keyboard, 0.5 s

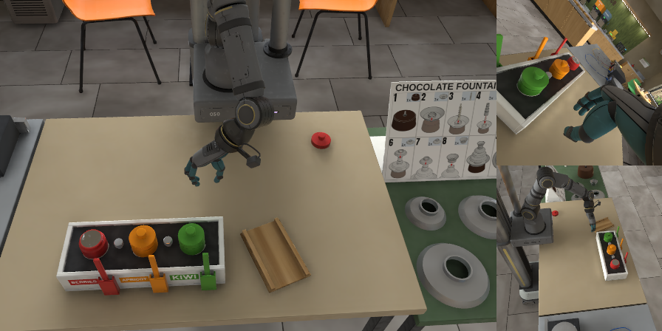R -76 801 628, -1 100 -1, -99 -1 -12, 32, tips 12 17 104, 18 61 105, 3 62 106. Base. Camera 962, 2 77 64, 100 -2 0

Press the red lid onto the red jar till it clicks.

> d87 f18 w77 q2
